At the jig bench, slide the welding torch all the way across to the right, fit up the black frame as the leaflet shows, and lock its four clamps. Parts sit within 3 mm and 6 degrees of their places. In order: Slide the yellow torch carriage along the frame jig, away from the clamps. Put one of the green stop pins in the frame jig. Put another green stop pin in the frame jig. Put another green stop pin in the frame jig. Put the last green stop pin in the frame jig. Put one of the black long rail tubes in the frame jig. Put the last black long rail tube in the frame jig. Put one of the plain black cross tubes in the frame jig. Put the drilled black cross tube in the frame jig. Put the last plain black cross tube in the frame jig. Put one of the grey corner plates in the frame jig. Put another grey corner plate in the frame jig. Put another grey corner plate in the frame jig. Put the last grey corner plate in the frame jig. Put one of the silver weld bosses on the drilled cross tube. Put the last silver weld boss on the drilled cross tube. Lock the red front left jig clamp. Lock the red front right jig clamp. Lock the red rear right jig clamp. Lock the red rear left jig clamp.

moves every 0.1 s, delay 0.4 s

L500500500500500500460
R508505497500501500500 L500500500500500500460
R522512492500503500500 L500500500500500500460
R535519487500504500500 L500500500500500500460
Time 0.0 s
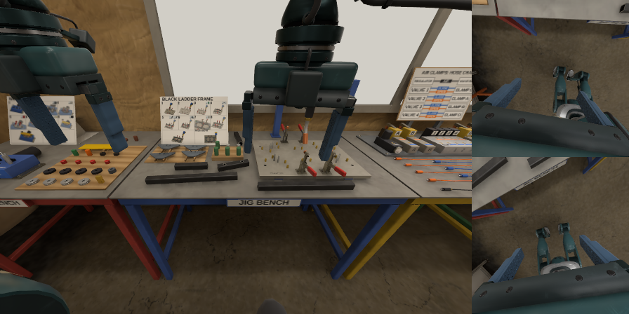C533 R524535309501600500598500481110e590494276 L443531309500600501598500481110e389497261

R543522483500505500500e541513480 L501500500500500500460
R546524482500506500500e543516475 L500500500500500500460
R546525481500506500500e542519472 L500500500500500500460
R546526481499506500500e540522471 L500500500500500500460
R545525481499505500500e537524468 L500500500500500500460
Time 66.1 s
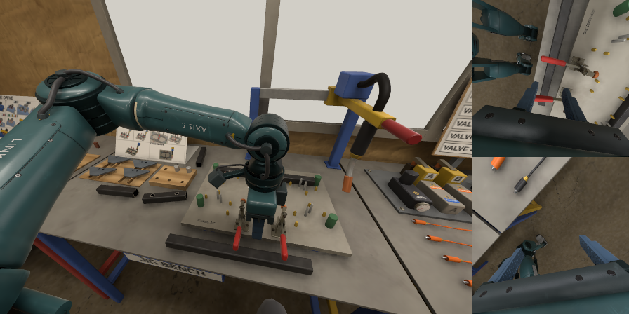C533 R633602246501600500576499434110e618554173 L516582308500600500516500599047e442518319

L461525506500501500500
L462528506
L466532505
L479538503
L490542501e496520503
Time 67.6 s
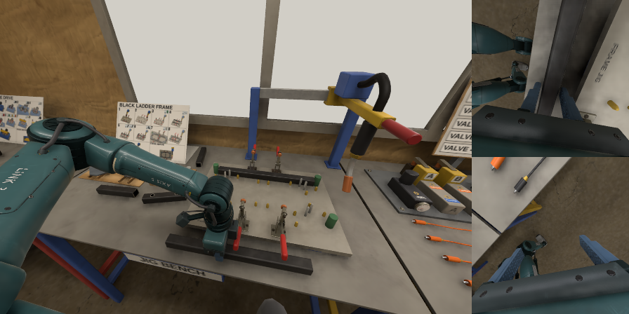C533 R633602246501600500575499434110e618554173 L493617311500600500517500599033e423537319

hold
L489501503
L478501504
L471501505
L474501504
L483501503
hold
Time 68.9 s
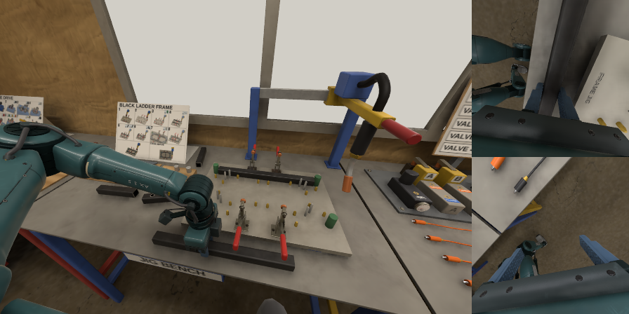C533 R633602246501600500576499434110e618554173 L483617313500600500517500598030e411537314

L511500498
L522501496
L526501495
L523500496500500500479e525497510
L514500497e516497506
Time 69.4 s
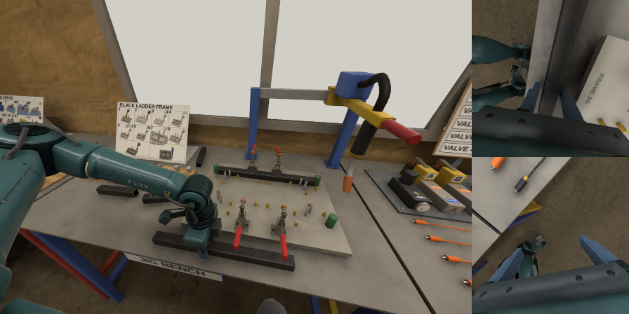C533 R633602246501600500576499434110e618554173 L483617313500600500517500598040e411537314

L506500499
hold
hold
hold
hold
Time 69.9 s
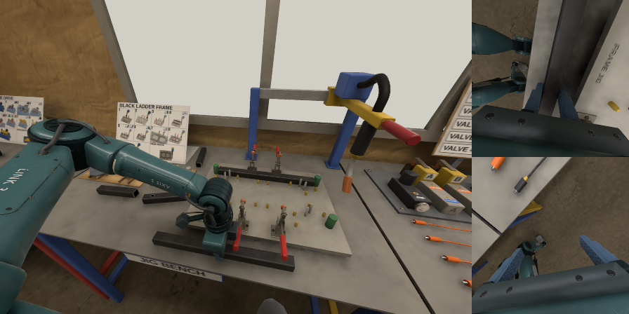C533 R633603246501600500576499434110e618554173 L493617311500600500517500598030e423537319

hold
L499494491
L497488482
L495487473
L494487468500500500500
L494486469
L496479474
L498464485
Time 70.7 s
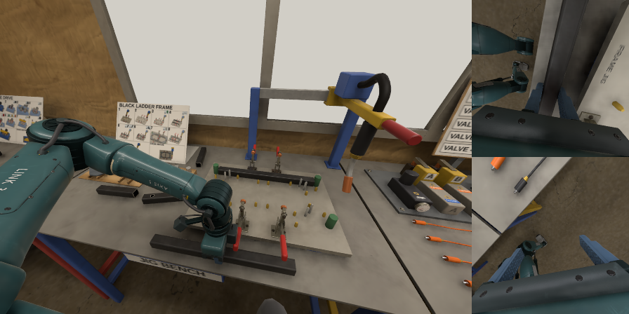C533 R633603246501600500575499434110e618554173 L492616308500600500517500598030e422537319

L500449496e494468490
L506444509
L515449518
L525460529500500499500
L532473538
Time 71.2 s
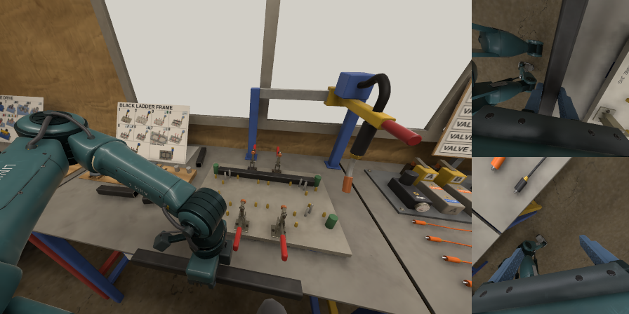C533 R633603246501600500575499434110e618554173 L490607294500600500517500599030e422532318

L536481543500500498500
L537485544500500498500e528498507
L537486544e531499507
L537486545501500498500e534499506
L538489545e535501505
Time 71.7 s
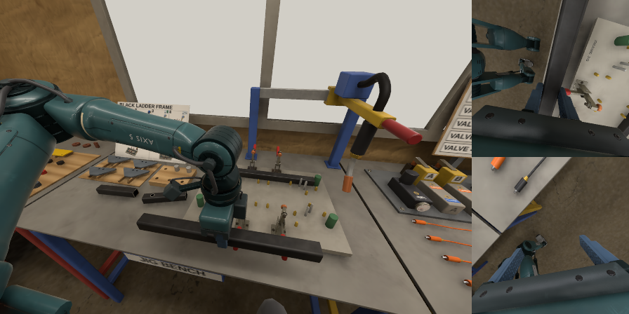C533 R633602246501600500576499434110e618554173 L499584305500600499518500598030e425521316

L535495543501500498500e536505504
L528515533e530514505
L519533523e522519505
L509540512500500499500e512521505
L503533504e503516503
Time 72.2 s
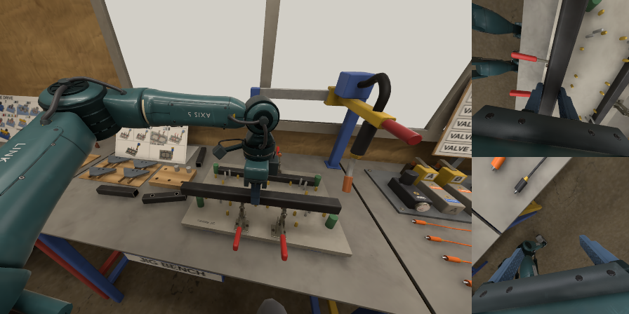C533 R633602246501600500576499434110e618554173 L518578328503600499518501598030e442521320

L500519500
hold
hold
hold
hold
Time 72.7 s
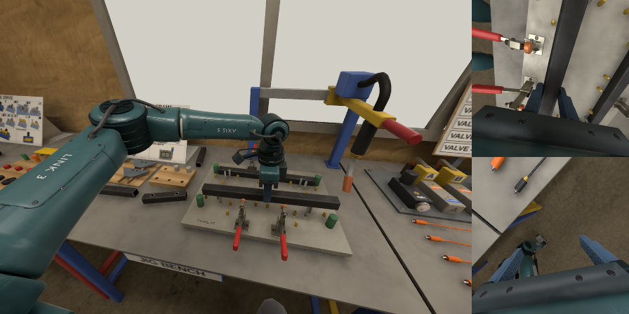C533 R633602246501600500575499434110e618554173 L527593338504600499519501598030e451530322

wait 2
L499498500
L499500499
L498502499
L498503498
L498503499
L498502499
L497502500
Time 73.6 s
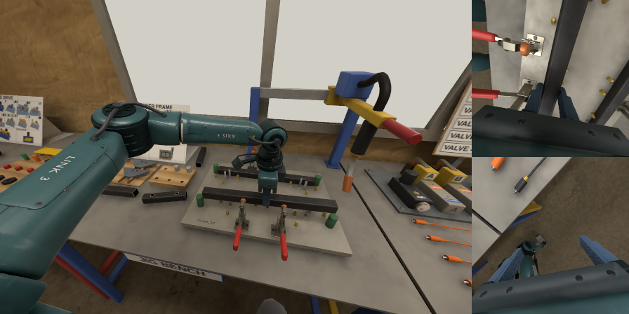C533 R633602246501600500576499434110e618554173 L526595338504600499519500598030e451531322

L497502500501500501500
L498503500
L499502500500500501500
L500503500500500501500
L500503500500500502500
